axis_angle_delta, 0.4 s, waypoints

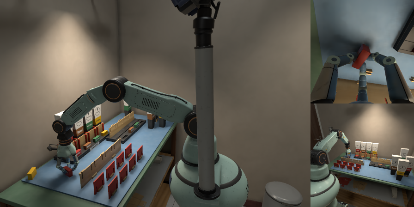R 625 78 42, 0 0 -100, -29 -96 0, 22, tips 0 -21 147, 15 10 145, -14 10 145. Base. Camera -99 828 693, 30 -91 -29, -95 -32 1

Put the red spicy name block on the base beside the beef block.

position: 0.0 0.0 -0.1; rotation: -0.97 0.25 -0.03 0.1; gripper: 0.4; thumb: 0.0 1.7 -0.7; index: -1.0 -1.3 -0.6; middle: 1.0 -1.3 -0.7
base: 0.0 0.0 0.0
